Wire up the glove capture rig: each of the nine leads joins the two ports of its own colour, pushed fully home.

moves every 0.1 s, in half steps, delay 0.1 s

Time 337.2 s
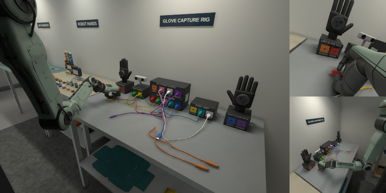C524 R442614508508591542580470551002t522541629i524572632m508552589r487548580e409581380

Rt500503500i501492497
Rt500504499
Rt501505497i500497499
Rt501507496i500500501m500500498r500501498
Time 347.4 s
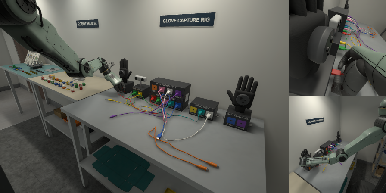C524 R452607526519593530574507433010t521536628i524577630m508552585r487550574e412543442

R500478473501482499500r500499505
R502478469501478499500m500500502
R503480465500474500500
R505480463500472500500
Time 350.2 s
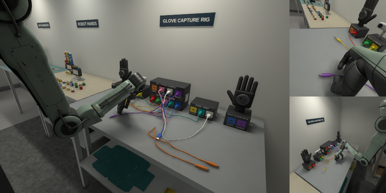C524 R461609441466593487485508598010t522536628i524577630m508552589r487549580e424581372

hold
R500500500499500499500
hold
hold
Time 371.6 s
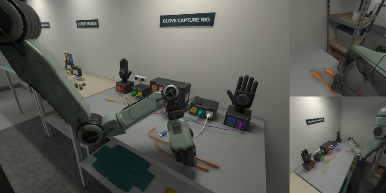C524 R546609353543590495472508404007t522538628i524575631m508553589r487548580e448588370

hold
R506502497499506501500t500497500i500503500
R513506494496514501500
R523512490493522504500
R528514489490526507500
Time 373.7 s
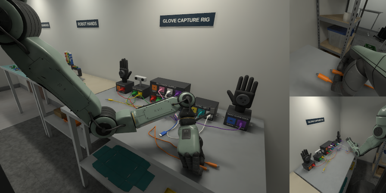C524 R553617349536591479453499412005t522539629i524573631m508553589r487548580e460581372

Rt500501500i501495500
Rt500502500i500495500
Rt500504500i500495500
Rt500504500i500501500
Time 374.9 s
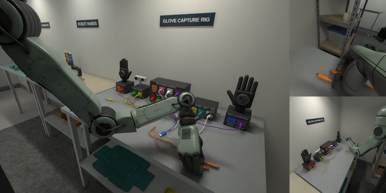C524 R553617349536591479452499412000t523542629i525566631m508553583r487549574e460581372

Rm500500496r500501497
Rr500501497
Rt501508497i501493496m500500497r500501497
R499496501499500496500t501510496i501491495m500501497
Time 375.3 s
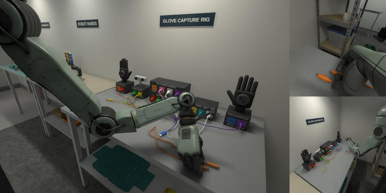C524 R553617349536591479452499412000t522542629i525566631m508553578r487550570e460581372

R497486503499500490500i502490495r500501498
R488472508501498489500r500501498
R475462517501494489500t501510495
R459452529499488487500
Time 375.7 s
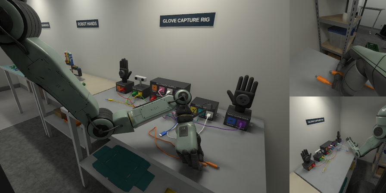C524 R551612350543588480454502411000t522542629i526566631m508554576r487551567e457583372

R444444539499484487500t501511494i501489493
R434444549501480486500t502514493i502487492
R426448553501478483500t502516491i503485490
R422448557501476483500t503518490i504483489
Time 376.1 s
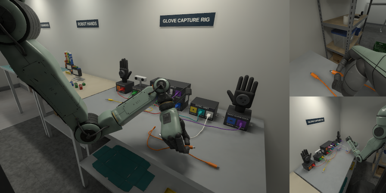C524 R539600360554583487466507406000t522542629i525566631m508554576r487551567e443589373

R414444563501474480500t502520489i504481487
R411446569501472480500
R410452573502470485500
R412458576502470487500
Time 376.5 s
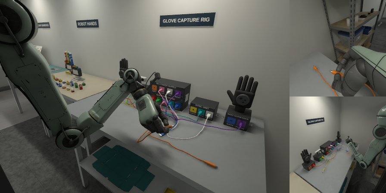C524 R520588374567574500487511401000t522542629i525566631m508554576r487551567e424594371

R418466576502470487500
R422472575502470487500
R425476572503470489500
R428478570505472490500
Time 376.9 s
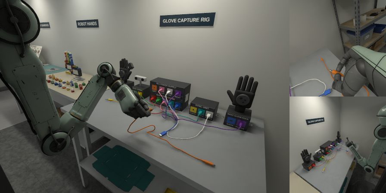C524 R502580392572567516511512401000t522543629i525566631m508554576r487551567e411596365

R432478577503470492500
R436480590503466495500
R449486602497462500500
R469492612490458504500
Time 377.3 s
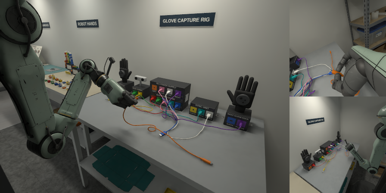C524 R487575410570563534534512407000t522543629i525566631m508554576r487551567e407596361

R491502621484456509500
R507510625479458513500
R525516623478462514500
R540522617478466514500
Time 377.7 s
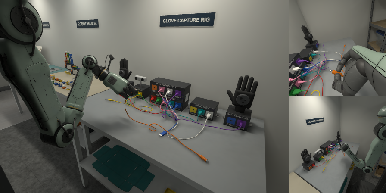C524 R485576437553573544560504420000t522543629i525566631m508554576r487551567e412595373

R555528612481472515500
R565532605484478512500
R568532597485482511500
R568530587488486511500
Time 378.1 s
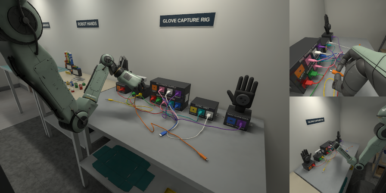C524 R497583460537583540574500432000t522543629i525566631m508554576r487551567e421591391

R557522572491490508500
R542514556493494507500
R529508538493496507500
R517504522493498507500
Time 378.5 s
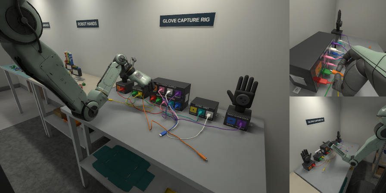C524 R508588474529589536578500437000t522543629i525566631m508554576r487551567e430584404

R509502510494500505500
Rt503516492i503484490r500501500
Rt502512494i502488493m500501498r500501499
Rt502509495i502490494m500501499
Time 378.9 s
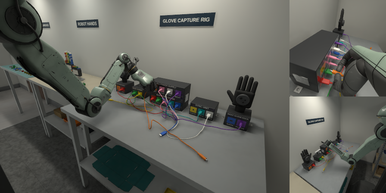C524 R509588476526591533578500437000t522543629i525566631m508554576r487552567e433581408

hold
Rr500500501
hold
hold
R503500503
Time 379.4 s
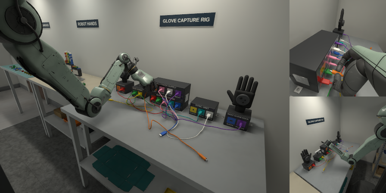C524 R509588476526591533578500437000t522542629i526565631m508555575r487552567e433581408

R507500507497500503500
R512500513496500504500
R516502518496500504500
R515502516496500501500
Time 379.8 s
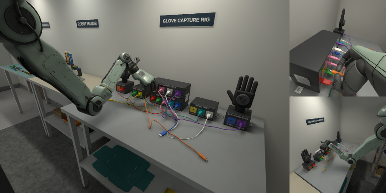C524 R511588478525592531578500437000t522542629i526565631m508555575r487552567e434580410

R511500512
R505500509
R504500507
R504498504t501510495m500499501
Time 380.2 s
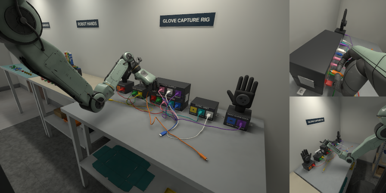C524 R513589481524593529578499437000t522542629i526566631m508555575r487552567e436577413

Rt501512494i501488493
Rt502515492i502486491
Rt503517491i503484490
Rt504519490i504482488
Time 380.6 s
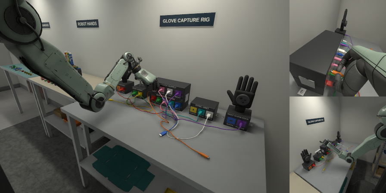C524 R513589481524592529578499437000t521542629i525566631m508554575r487552567e436577413

R501500501t504521488i505481486
hold
Rt504523486i505478484
Rt504525485i505477483
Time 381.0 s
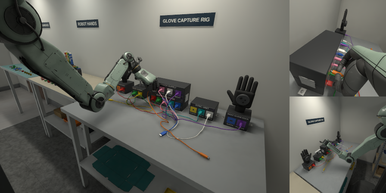C524 R513589481525592529578499437000t521542629i525566631m508554576r487552567e436577413

R501498501501500501500i506476482
R503496503t505526484
R505496506500502500500
R508496512500506500500
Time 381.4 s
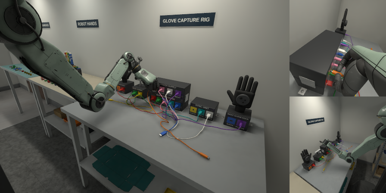C524 R513589481524592530578500437000t521542629i525566631m508554576r487552567e436577413

R509496516500508500500
R510498518500508500500
R512496519501510499500
R512498519500508500500
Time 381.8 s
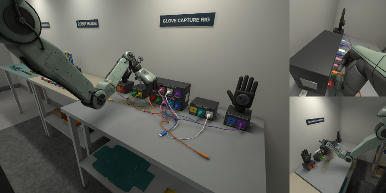C524 R514588483526593528574500433000t519543629i525566632m508554576r487552567e437575416

R510498518500504500500
R509498513501502499500
R509498513
hold
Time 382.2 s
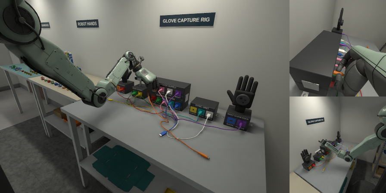C524 R514588483527593527572500430000t519543628i525566632m508554576r487552567e438573418

hold
R508498512t505518490i504482488
R507498510t501505498i501494497
R503498506t500499500i500501500
R500500503
R497502497t501498500i500501500
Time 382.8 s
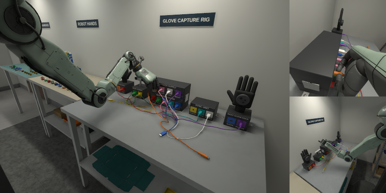C524 R515588484527592527572500430000t518543628i524567632m508554576r487552567e438573418

R496500496i500501500
R497500497t500496500i499503500
Rt501494500i499509499m500499505r500498504
Rt502495500i499509498m500498508r500499506
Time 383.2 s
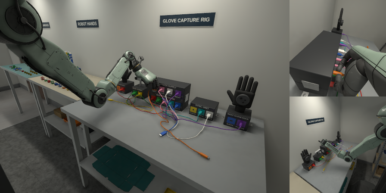C524 R514588483527592527572500430001t518541628i524569632m508554576r487552567e438574418

Rt503498501i500504499m500499510r500499506
Rt502501501m499500507r500499507
R499494496t502502500i500498500m499500506
R498488491r500498505
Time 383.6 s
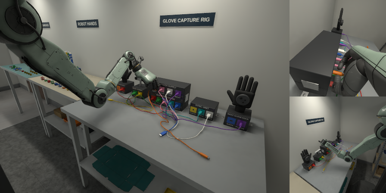C524 R514588483527592527572500430008t521537629i524576631m508552586r487550574e438574417

R496484474501504501500
R498486453503510500500r500499502
R501494426504514496500m500501501
R505502404506520495500
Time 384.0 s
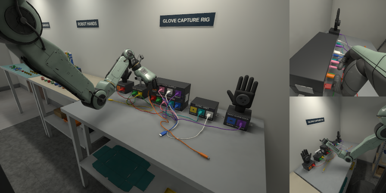C524 R514585477528592527569501428006t522538628i524575631m508552589r487548579e437576415

R510510389509524495500
R516516378510528493500
R525520375509532492500
R536518379507534493500
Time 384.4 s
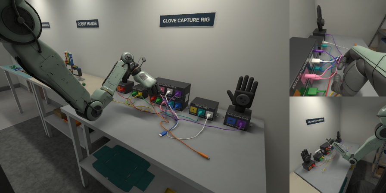C524 R516587454537589528556503417006t522539628i524575631m508552589r487548580e435584401

R547516382507536496500
R556516385506538497500
R561514389504538499500
R564514389503538500500
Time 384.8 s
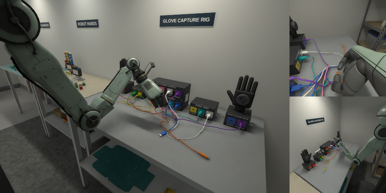C524 R526590427546586523532508406006t522539628i524575631m508552590r487548580e436588390

R563516387501540501500
R561518386501540501500
R557524387500538503500
R553532388500536506500
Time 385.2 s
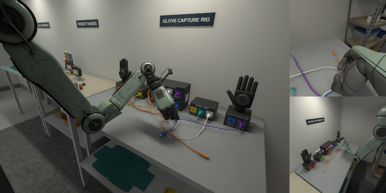C524 R540594402550586511504510401006t522539628i524575631m508552590r487548580e444586385

R547540391498534507500
R541542399498530507500
R531542418500524508500
R523538439500518508500
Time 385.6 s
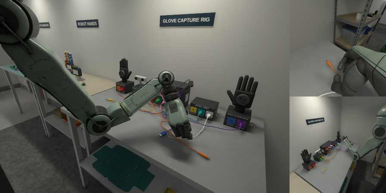C524 R550602377547588498478510403006t522539628i524575631m508552590r487548580e452584380

R513530464498510504500
R507518483499506501500
R502508496499502501500
hold
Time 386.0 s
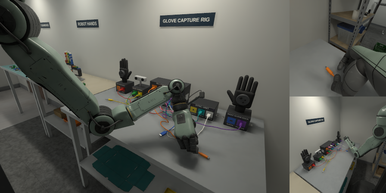C524 R553609368543590494469508405006t522539628i524575631m508552590r487548580e456582377

R500500500
hold
R501500499500502500500t500497500i500502500
R506502497499506501500
R513506494494512503500
